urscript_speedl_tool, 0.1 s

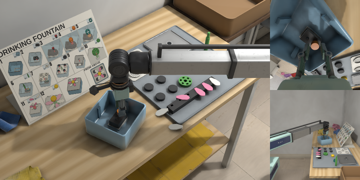R -50 1040 897, 0 100 0, -28 0 96, 34. Base. Camera 1109, 0 72 69, 100 0 0

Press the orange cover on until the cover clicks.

speedl(in_tool([0.000, 0.000, 0.000, 0.00, 0.00, 0.00]), a=5)
rq_move(164)
set_base([0.000, 0.000, 0.00])
